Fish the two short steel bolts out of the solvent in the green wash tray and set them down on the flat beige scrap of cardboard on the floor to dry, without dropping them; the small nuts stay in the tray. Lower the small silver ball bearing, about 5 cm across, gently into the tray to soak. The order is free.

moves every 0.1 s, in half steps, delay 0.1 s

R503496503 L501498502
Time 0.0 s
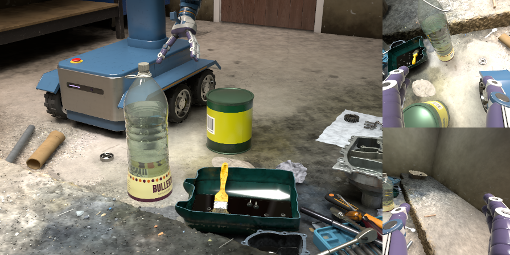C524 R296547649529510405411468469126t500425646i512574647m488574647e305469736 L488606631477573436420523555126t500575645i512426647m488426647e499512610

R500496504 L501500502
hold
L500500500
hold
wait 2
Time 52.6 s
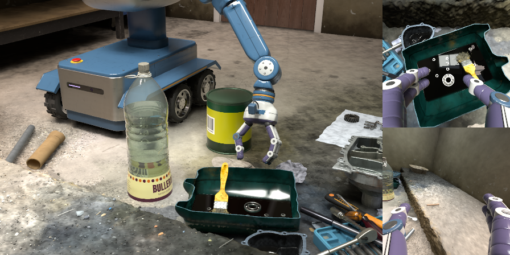C524 R296580650529510405411468469126t500425646i512574647m488574647e306511752 L540646532481587454415510552060t500539646i512462646m488462647e519543613

R500482504e497478456 L497482503e483502494
hold
L500494504
hold
hold
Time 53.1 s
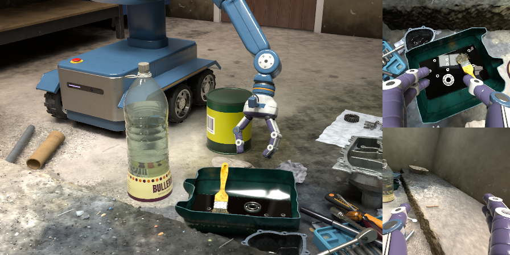C524 R296578649529510405411468469126t500425646i512574647m488574647e306509750 L540644532481587454415510552060t500539646i512462646m488462647e518541613

hold
hold
hold
hold
hold
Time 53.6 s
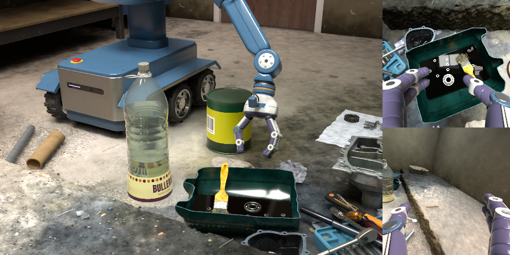C524 R296578649529510405411468469126t500425646i512574647m488574647e306509751 L540643532481587454415510552060t500539646i512462646m488462647e518541613

hold
hold
hold
hold
hold
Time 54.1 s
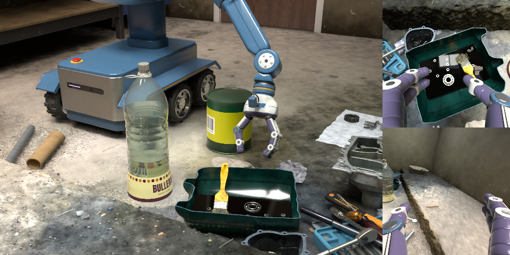C524 R296578649529510405411468469126t500425646i512574647m488574647e306509751 L540643532481587454415510552060t500539646i512462646m488462647e518541613

done
